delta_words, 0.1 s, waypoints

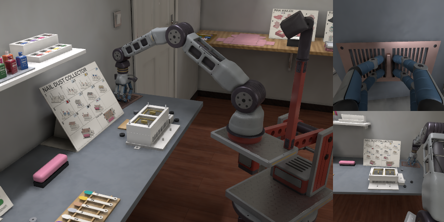R -236 732 1838, 0 100 0, -46 0 -89, 20, tips 18 -18 146, 18 18 147, -18 18 147, -18 -18 146. Base. Camera 1530, 0 40 92, 100 0 0

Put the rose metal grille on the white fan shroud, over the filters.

R right 0 close 9t500505500i500495500m500495500r500505500 B499500500
